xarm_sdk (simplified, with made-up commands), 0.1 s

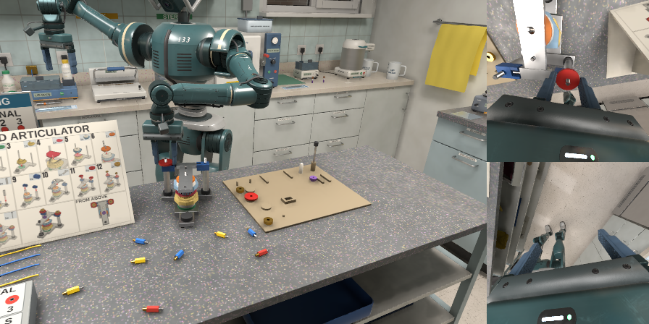R 375 -300 341, 0 0 -100, 0 -100 0, 110. L 496 218 140, -1 0 -100, 41 -91 -1, 42. Base. Camera 1299 813 600, -83 -35 -43, -40 92 3
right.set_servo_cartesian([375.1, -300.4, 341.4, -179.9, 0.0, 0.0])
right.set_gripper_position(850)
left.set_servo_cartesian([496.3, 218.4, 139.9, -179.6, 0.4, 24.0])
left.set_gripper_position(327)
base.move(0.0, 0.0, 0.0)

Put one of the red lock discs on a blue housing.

left.set_servo_cartesian([496.3, 218.4, 135.9, -179.6, 0.4, 24.0])
left.set_gripper_position(250)
